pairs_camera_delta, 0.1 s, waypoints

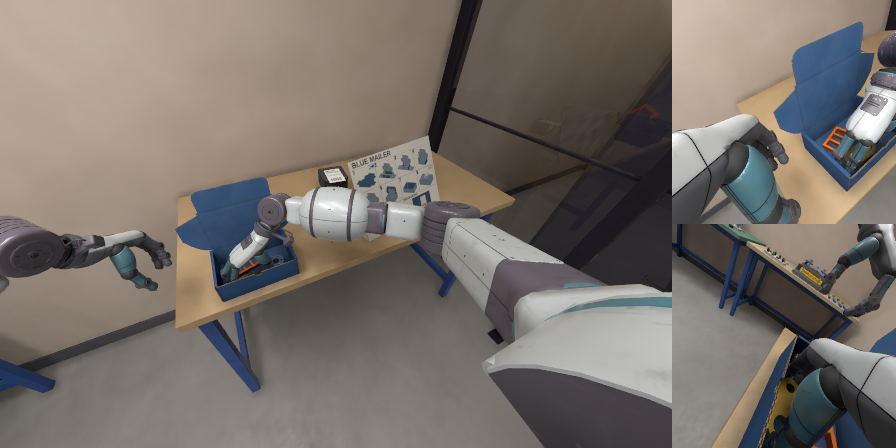R -261 168 770, 0 74 67, -90 29 -33, 97, tips 21 2 155, 29 119 156, 5 119 155. L -456 123 614, 27 74 62, 20 59 -78, 56, tips 21 -20 153, 30 -96 155, 6 -96 154. Base. Head -25 42. Camera 663, 0 -74 -67

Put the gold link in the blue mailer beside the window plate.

R: position x=+0 y=-3 z=-3 rotation rx=-0.2 ry=+0.3 rz=-0.1 grip=-1 thumb thumb_x=+0 thumb_y=+1 thumb_z=+0 index index_x=+0 index_y=-2 index_z=+0 middle middle_x=+0 middle_y=+0 middle_z=+0 | L: position x=+0 y=+0 z=+0 rotation rx=-0.2 ry=+0.3 rz=+0.1 grip=-1 thumb thumb_x=+0 thumb_y=+0 thumb_z=+0 index index_x=+0 index_y=+0 index_z=+0 middle middle_x=+0 middle_y=+0 middle_z=+0 | base forward=+1 left=-1 turn_left=+0.0 | head pan=+0.5 tilt=-0.1
